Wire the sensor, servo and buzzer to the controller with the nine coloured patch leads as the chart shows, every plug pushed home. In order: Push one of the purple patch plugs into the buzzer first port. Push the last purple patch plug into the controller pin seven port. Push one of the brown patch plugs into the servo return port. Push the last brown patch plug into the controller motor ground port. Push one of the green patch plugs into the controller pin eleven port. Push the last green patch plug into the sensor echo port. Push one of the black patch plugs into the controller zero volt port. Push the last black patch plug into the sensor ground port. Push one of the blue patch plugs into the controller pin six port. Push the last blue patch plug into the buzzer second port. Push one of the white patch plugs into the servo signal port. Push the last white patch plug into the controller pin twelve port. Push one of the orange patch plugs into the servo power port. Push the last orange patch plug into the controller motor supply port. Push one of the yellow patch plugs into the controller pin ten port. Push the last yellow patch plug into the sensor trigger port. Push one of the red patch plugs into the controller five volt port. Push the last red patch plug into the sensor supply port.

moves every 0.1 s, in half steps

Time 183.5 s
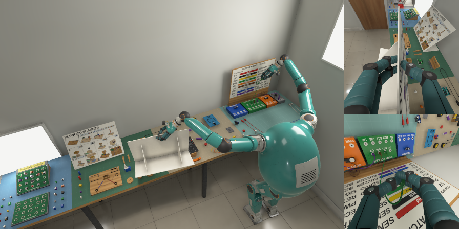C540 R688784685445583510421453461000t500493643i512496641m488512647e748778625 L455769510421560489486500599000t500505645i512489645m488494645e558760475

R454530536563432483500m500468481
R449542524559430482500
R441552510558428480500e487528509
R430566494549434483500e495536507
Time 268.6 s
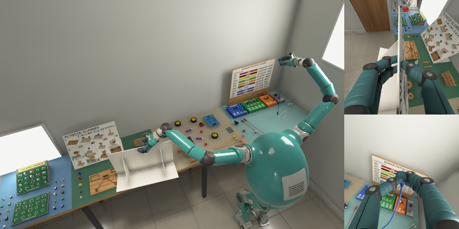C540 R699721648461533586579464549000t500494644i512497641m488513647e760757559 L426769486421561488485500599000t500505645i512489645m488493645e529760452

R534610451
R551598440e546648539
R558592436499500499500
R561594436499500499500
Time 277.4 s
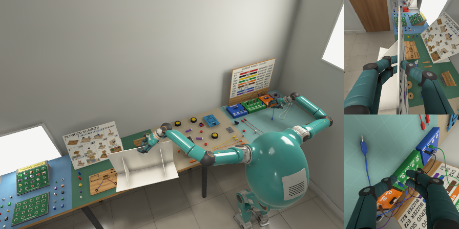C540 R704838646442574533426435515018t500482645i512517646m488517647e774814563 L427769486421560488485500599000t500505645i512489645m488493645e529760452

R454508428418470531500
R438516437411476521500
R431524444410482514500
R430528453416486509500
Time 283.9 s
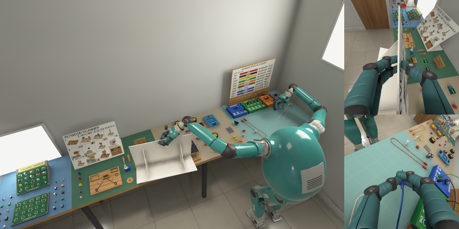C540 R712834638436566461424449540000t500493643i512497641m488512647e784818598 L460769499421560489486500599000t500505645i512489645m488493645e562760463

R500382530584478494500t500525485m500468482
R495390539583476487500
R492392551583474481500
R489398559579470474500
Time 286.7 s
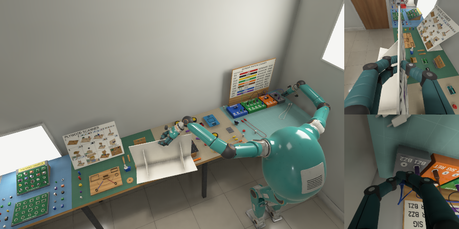C540 R756847698477584550418510444000t500493644i512497641m488512647e787811598 L460769499421560489486500599000t500505645i512489645m488493645e562760463

hold
hold
hold
R499506499496500501500
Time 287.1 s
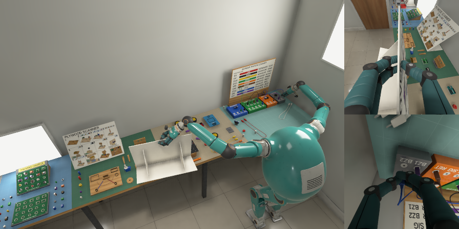C540 R756847698477584550418510444000t500493644i512497641m488512647e787811598 L460769499421560489486500599000t500505645i512489645m488493645e562760463

R497512497492500500500
R499514499493500501500
R500512500496500501500
R500512500
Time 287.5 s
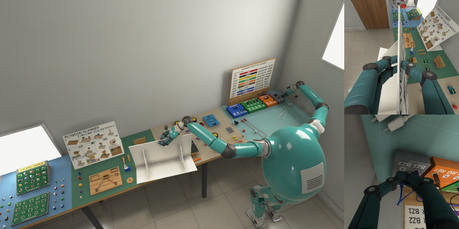C540 R755850698476586545417507444000t500493644i512497641m488512647e785812599 L459769499421560489486500599000t500505645i512489645m488493645e562760463

R500510500
R500510500m500465478
R500506500
hold
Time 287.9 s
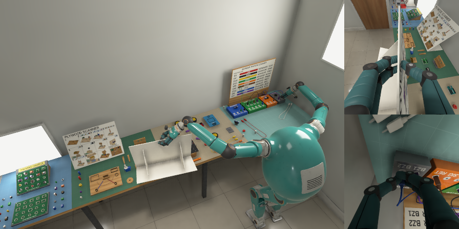C540 R755852698476586546418507444000t500493644i512496641m488512647e785813599 L459769499421560489486500599000t500505645i512489645m488493645e562760463

hold
R501512501t500523487
R501520501
R503524500
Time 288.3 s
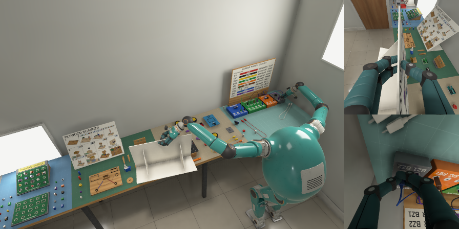C540 R755853698476586546418507444000t500492644i512496641m488511646e785814599 L459769499421560489486500599000t500505645i512489645m488493645e562760463

R501526501
R501532501
R501536501
R501534501496500498500
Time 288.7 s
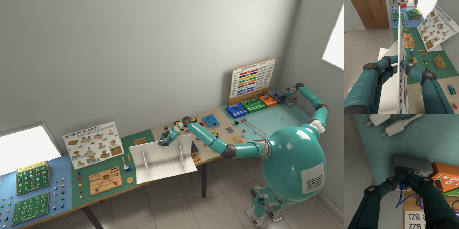C540 R755855698476585547418507444000t500493644i512496641m488511646e785815599 L459769498421561489486500599000t500505645i512490645m488493645e562760463

Rt500528481m500472486
hold
R501528501
hold
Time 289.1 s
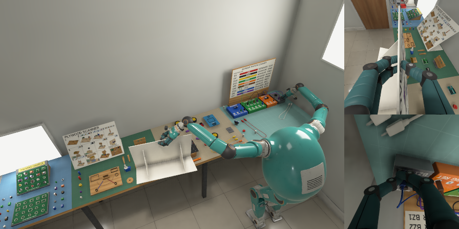C540 R756855698476585547418507444000t500494642i512496641m488513647e785815599 L459769498421561489486500599000t500505645i512490645m488493645e562760463

R500524500
R500518500
R499512499
R499510499
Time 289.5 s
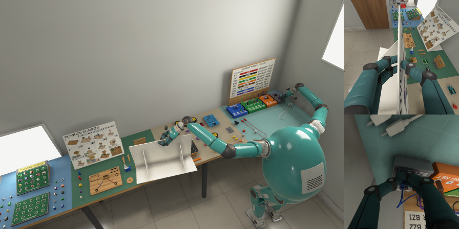C540 R756855698476586546418507444000t500494642i512496641m488513647e785815599 L459769499421561489486500599000t500505645i512489645m488493645e562760463

hold
hold
R500506500t500520488i500491495m500476490
R500502500t500507496i500497498m500492497e499492501
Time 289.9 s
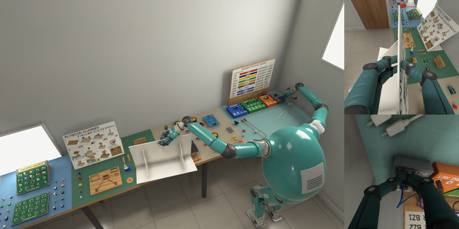C540 R756855698476586545418507444000t500494643i512497641m488513647e785814599 L459769499421560489486500599000t500505645i512490645m488493645e562760463

R500500500t500499500i500501500m500501500
R500500500t500498500i500502500m500502500
R500498500t500497500i500503500m500503500
R500494500t500497500i500504500m500503499
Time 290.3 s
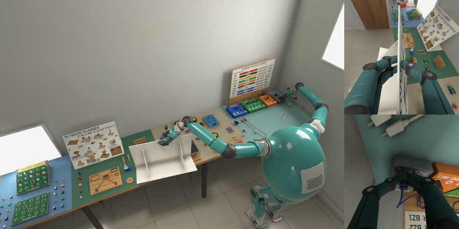C540 R756855698476586545418507444000t500491643i512499641m488516648e785813599 L460769499421560489486500599000t500505645i512490645m488493645e562760463

R505478490t500494501i500513503m500504499
R509460481500504503500t500494502i500514504m500502499
R519452467497528508500t500494502i500513504m500500499
R522454459494554517500i500508503m500499500
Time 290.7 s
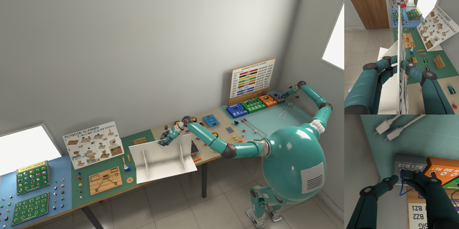C540 R758846693479586547410503456014t500484645i512513645m488518646e789810596 L459769499421560489486500599000t500505645i512490645m488493645e562760463

R519470461495574524500t500497501i500505502
R511486474496584531500i500503501m500499500
R506496483498588534500
R503498492501588537500
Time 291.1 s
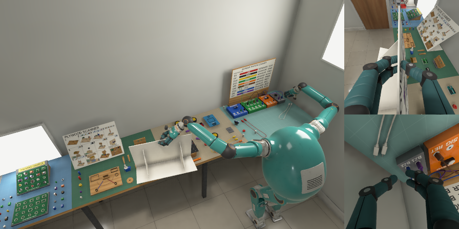C540 R761843688493583555403480517018t500482645i512516646m488517647e796805589 L460769499421560489486500599000t500505645i512490645m488493645e562760463

R503500494505588538500
R500500494507586540500e501504499
R500502494511584542500
R502500496514584542500
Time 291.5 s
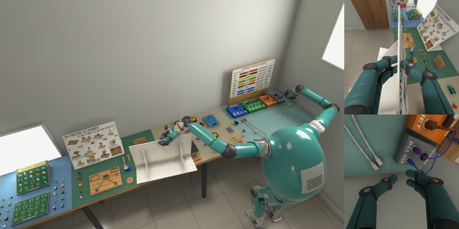C540 R761843687506578562441453566018t500482645i512516646m488517647e797806588 L459769499421560489486500599000t500505645i512490645m488493645e562760463

R502500493518584543500
R502502493520582543500
R503504494525580545500
R502502496529578547500
